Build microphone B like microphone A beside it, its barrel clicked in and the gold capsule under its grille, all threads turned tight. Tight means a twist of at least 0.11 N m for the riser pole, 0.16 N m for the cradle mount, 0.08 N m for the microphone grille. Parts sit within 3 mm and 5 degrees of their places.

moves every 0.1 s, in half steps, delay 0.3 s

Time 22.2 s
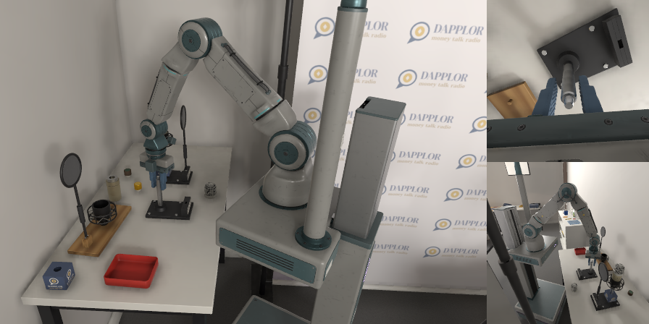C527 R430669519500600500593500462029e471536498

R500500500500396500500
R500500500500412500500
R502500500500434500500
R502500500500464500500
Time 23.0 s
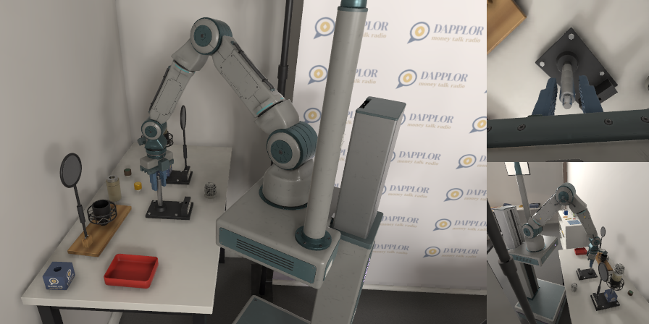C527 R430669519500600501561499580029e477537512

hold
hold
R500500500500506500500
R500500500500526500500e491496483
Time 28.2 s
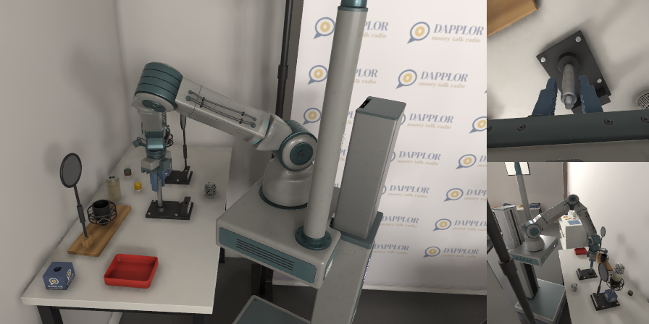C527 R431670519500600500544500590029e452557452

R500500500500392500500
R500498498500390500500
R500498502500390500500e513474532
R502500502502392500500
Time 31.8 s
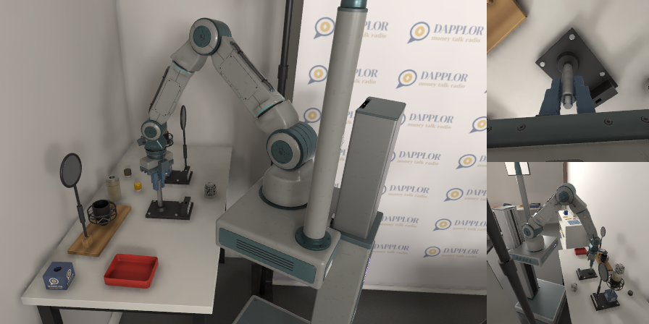C527 R430670519500600500560500580017e477537511

R500500500500550500500
R500500500500576500500e485494470
R500500500498596500500
R500500500500606500500
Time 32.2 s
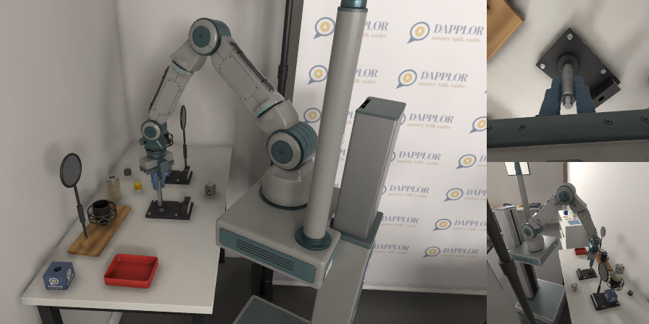C527 R430670519500600500570500571017e477537510

R500500500500608500500
R500500500498608500500e484500460
R500500500500608500500
R498500500500608500500
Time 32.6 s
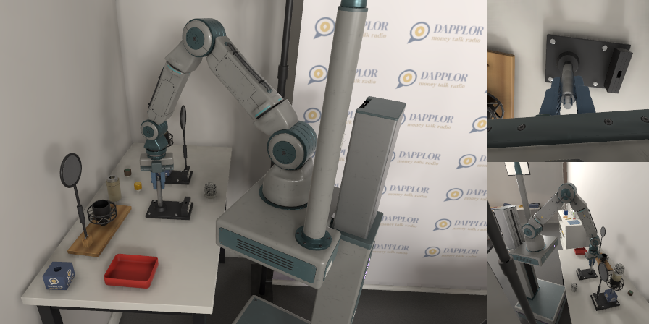C527 R431670519500600500600500509017e473536503

R498500500500608500500
R498500500500608500500
R498500500500608500500
R498500500500608500500
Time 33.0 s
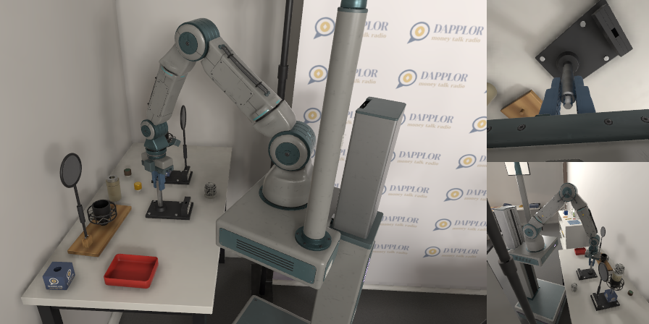C527 R431670519501600500576500435017e470536495

R498500500500608502500
R496500501500608502500e481510458
R496500501498608500500
R496500501498608500500
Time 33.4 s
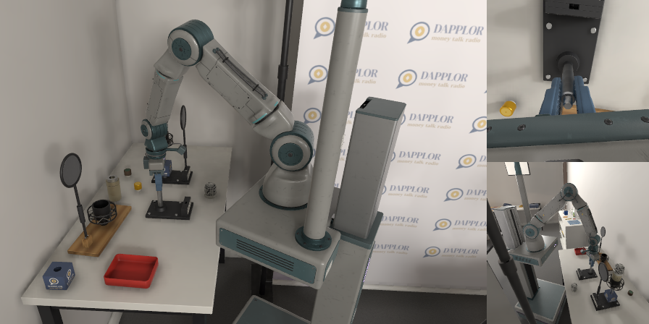C527 R431670519501600500506500400017e466537487

R496500501500608502500
R496500501500608502500e483518458
R496500501498606502500
R496500501498606502500
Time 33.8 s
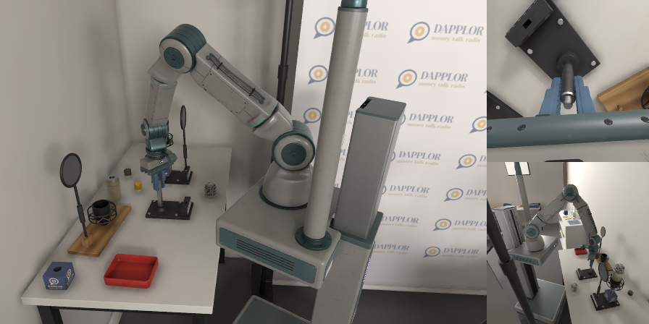C527 R431670519501600500433500426017e462540479

R496500503498608502500e484522462
R498500502498608502500
R498500500498608502500
R498500500498608502500
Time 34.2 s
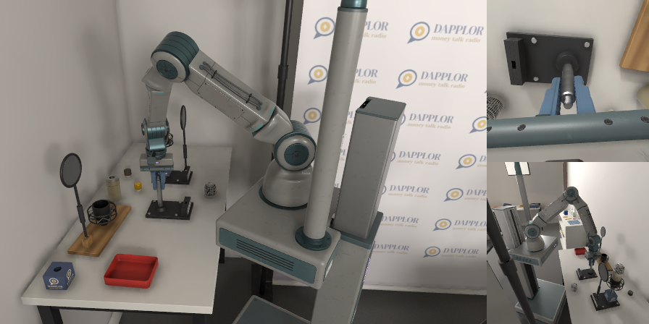C527 R431670519501600500400501496017e459543470

R498500500498608502500e487526468
R498500500498608502500
R498500500500608500500
R498500500500608500500
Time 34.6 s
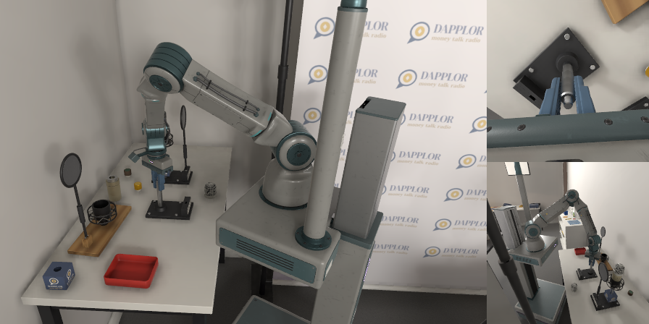C527 R431670519500600500428500569017e456548463

R500500500500608500500e491528471
R500500500498608500500
R500500500498606500500e492526475
R500500500498590500500
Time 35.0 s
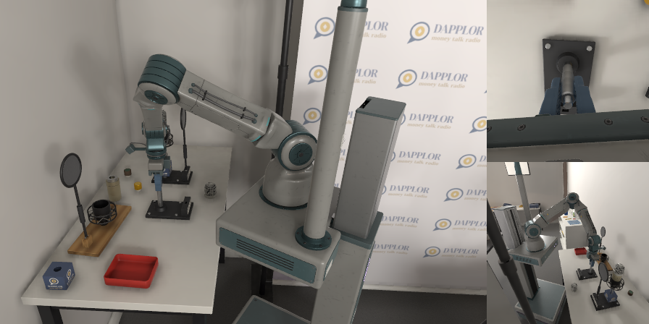C527 R431670519500600500499500600017e453554456

R500500498498568500500
R502500498498538500500
R503500495498514500500
hold
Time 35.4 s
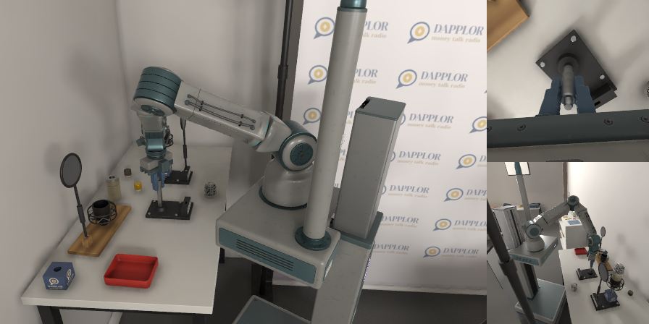C527 R431670519500600501563499578017e452559451

hold
R503500495498500500512
hold
hold
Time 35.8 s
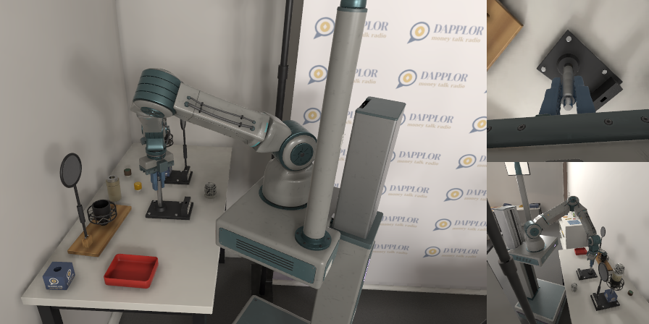C527 R431670520500600501571500570017e451560450

hold
R500494500
R500482500
R502460500
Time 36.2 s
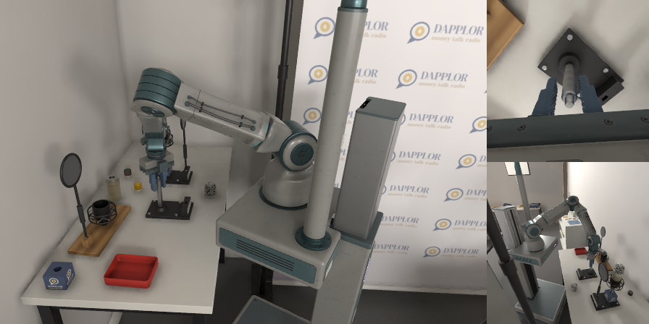C527 R431670519499600501571500570029e452560450

R502438500e518470485
R502434489500498498500
R504446473500496498500
R504464447500490500500
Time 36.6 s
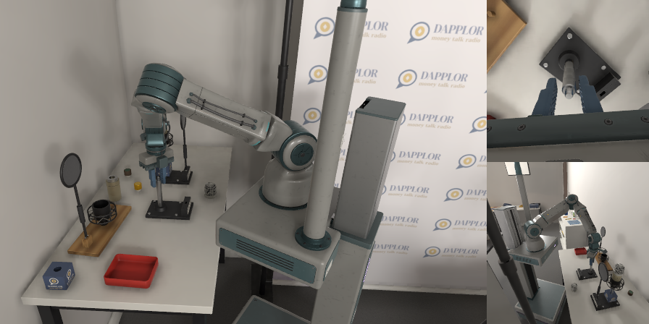C527 R431666519499600500571500570029e453557449

R503482418500476500500
R500496399500458500500
R497504391500442500500e547476438
R491508390500432500540
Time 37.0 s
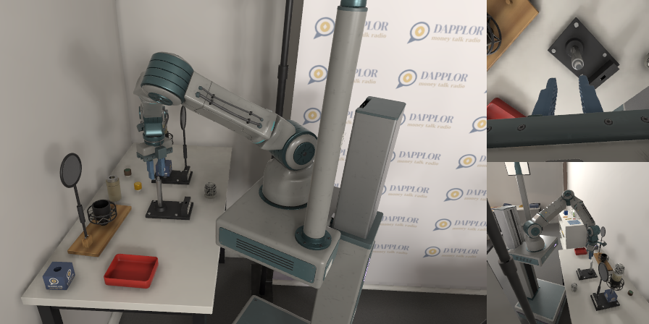C527 R431654511500600500567500574029e459550443

R485512391500426500540
R479516392500422500540
R473518395500422500516
R465522396500422500500
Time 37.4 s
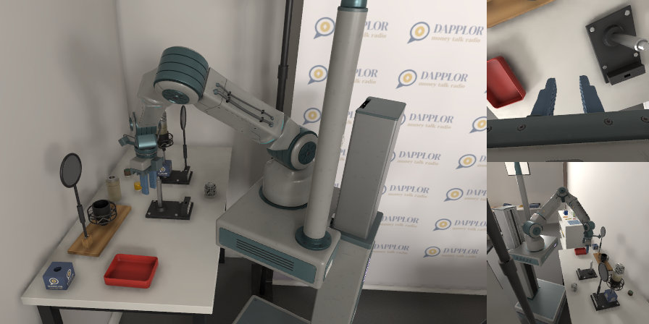C527 R430655488500600500529500596046e469544430

R458522399500422500500e509516470
R452524404500424500500
R445526410500424500500
R438528415500422500500
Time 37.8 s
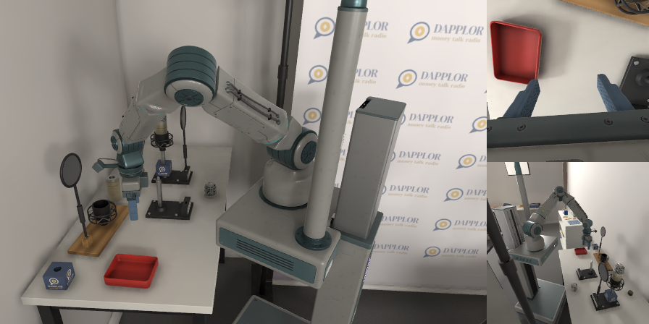C527 R423659466500600500472500596078e474543423

R431530422500422500500
R424530427498424500500
R419530436498424500500
R414532445498430502500e457564507
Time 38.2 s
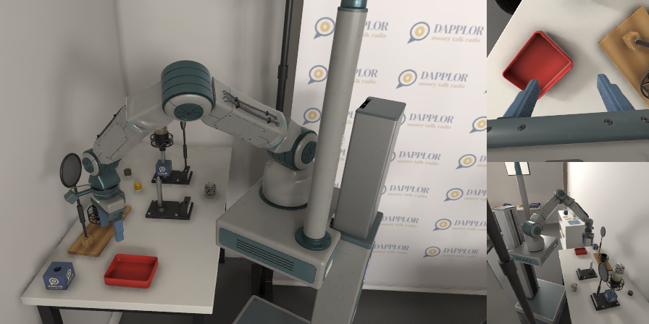C527 R411665447500600501424500565078e473549419

R414534455500444502500
R420534466500460502500
R432532478498476500500
R449526488498488500500
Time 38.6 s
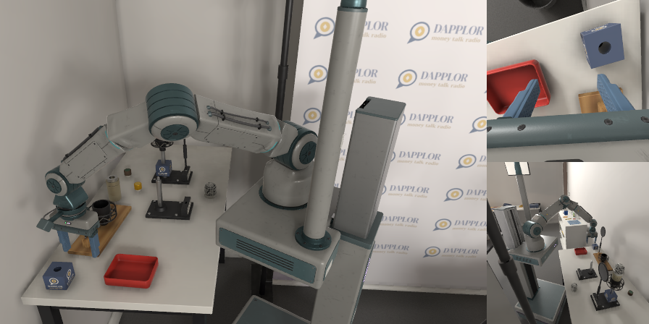C527 R395670435500600500403500522078e465560420

R469520497
R486512498
hold
hold
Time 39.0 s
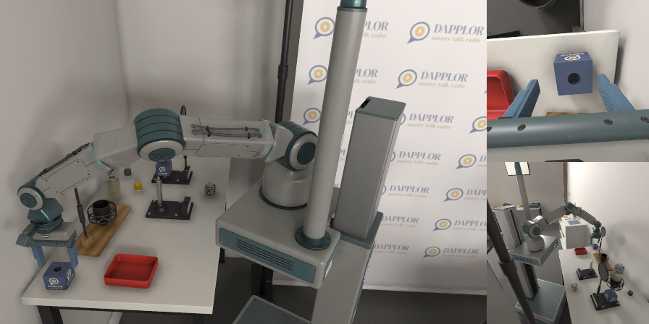C527 R381677430501600500400501501078e456575423

hold
R498504502
R499508504
R497516507
R499522506
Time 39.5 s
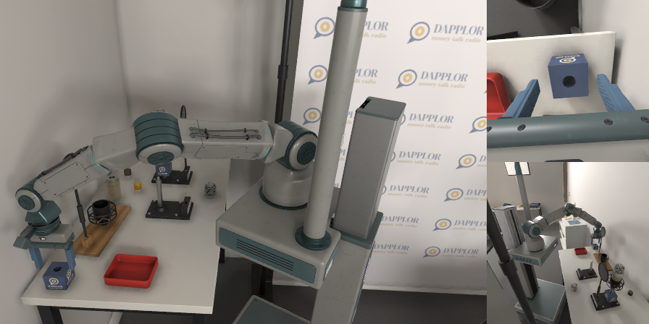C527 R379679430500600500400500501078e455577424

R499524506
R500518502
hold
R500502500
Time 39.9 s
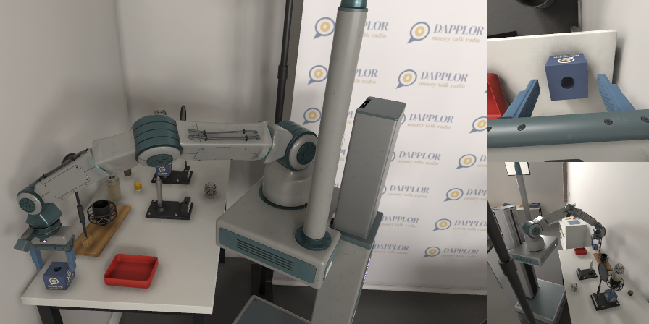C527 R378682431500600500400500501078e454580425

R500500502500500500472
hold
hold
hold
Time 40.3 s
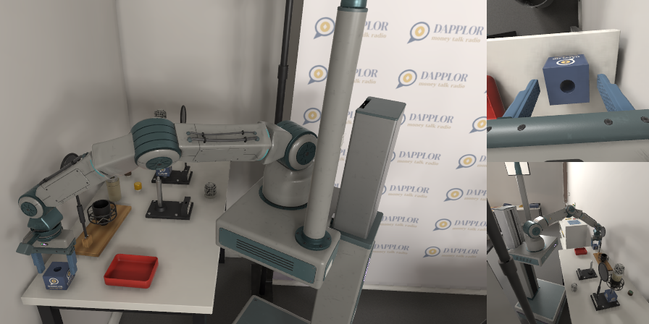C527 R378684431500600500400500501078e454581425

hold
R500500500500500500494
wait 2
R502488500
R511474502
R534458511500492502500
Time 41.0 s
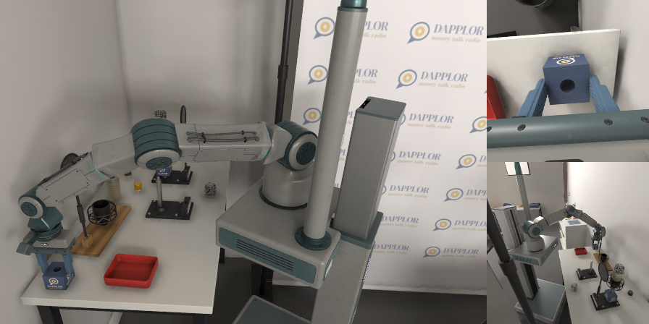C527 R378684431500600500400500501055e454581425

R558450519500480502500
R576446530500460500500
R584446541502444498500
R583448554502434500500e539402526
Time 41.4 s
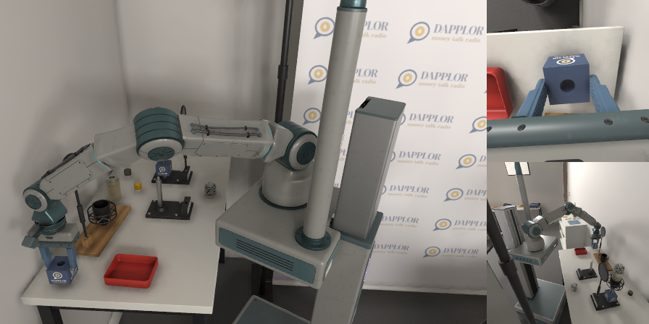C527 R383679433499600500400499497055e456575424

R580450560502428500500e537408539
R575450567502426500500e533414553
R571452574500426498500e532418564
R566452581500428498500
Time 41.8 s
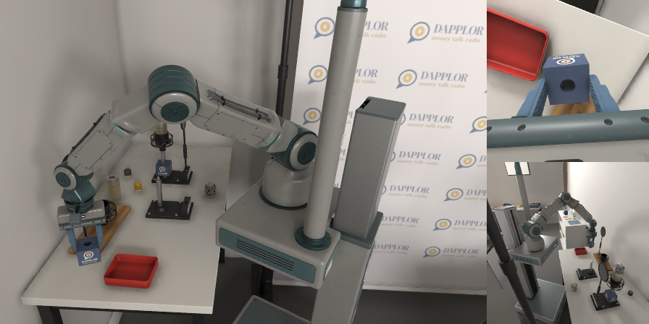C527 R400668441499600500410499457055e464553427

R560454586502428500500
R553456589502428500500
R547458594502430500500
R542460597500440500500
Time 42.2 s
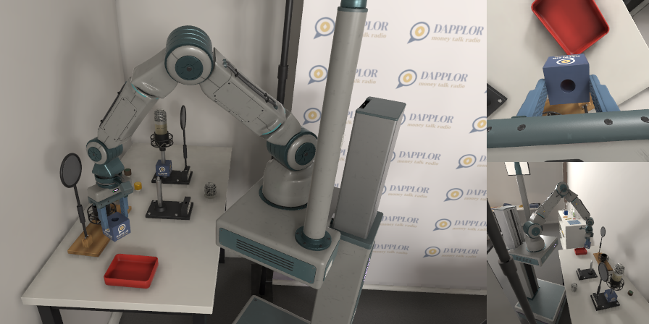C527 R415657457500600499445499416055e472536440

R536462600500454500500
R531464602502472500500
R525468603502488498500
R519472606
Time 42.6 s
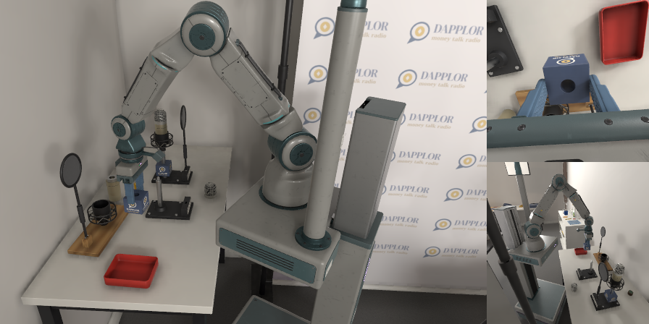C527 R425649476500600499489499401055e479524456

R513476609500500500500e503496544
R507482604
R503492595
R500510575
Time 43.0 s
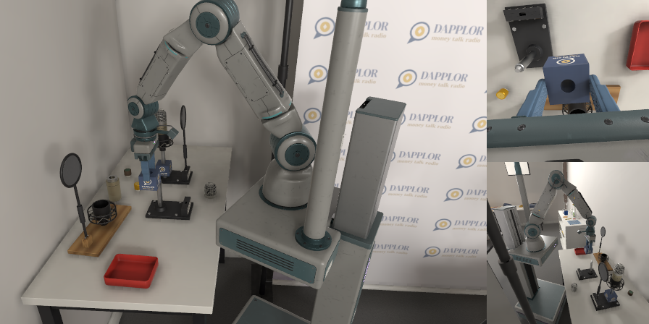C527 R430642498501600500498500400055e483520468

R498522553
R496526525
R499522506
R500512500
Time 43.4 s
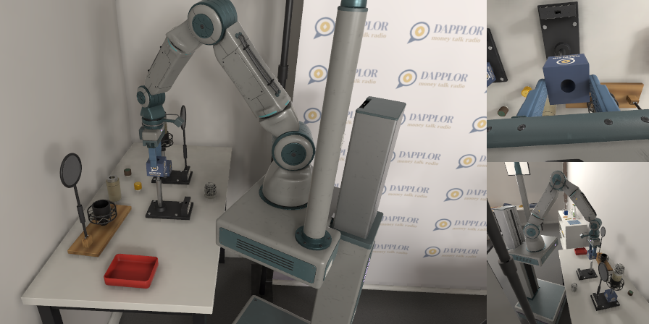C527 R431642517500600499498499400055e481522477

hold
hold
hold
R500500500
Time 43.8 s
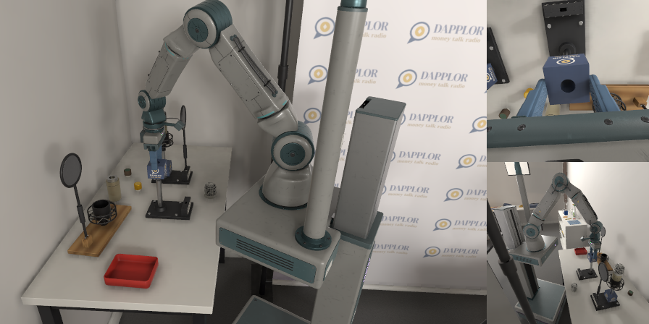C527 R431646519500600500498500400055e478524480

R502502500
R502506502
R502510502
R500514502
R500520500
R500524500
R502530500
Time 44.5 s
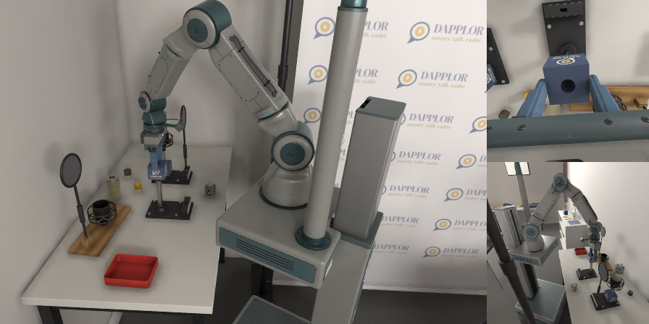C527 R431647519500600500498500400055e477525480

R502542502
R500554500
R500562500
R500566500
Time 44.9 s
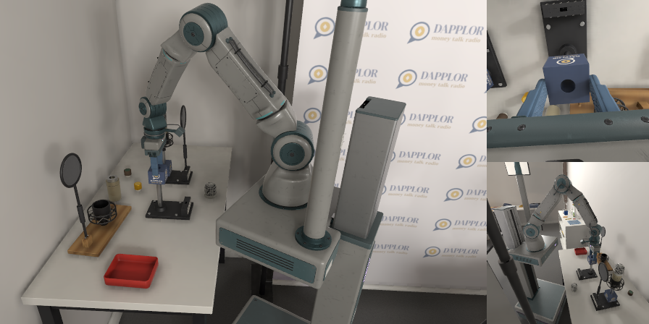C527 R431652519500600500498500400055e475527482

R502566502
R502566502e466542516
R502556500e471538511
R502544500
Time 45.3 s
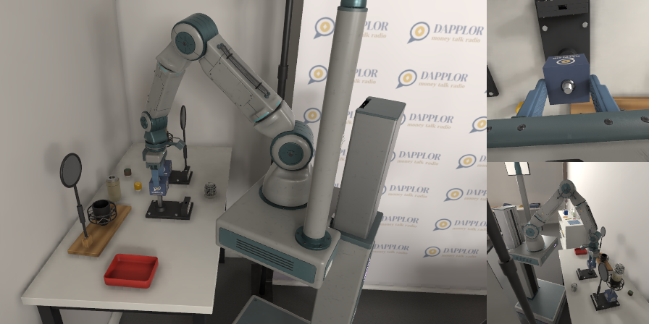C527 R431665519500600500498500400055e468534486

R502528500
R502514502
hold
hold
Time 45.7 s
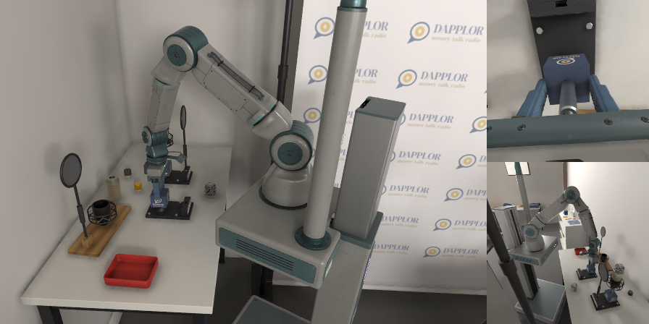C527 R431677519500600500498500400055e462542489

R502504500
R502506500
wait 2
R502506502500500500515
hold
